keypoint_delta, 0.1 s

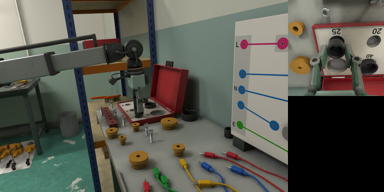R -43 249 758, 0 100 0, -33 0 95, 36. Camera 310, -2 26 97, 100 8 0

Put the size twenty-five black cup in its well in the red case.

R500505500496500508503500490
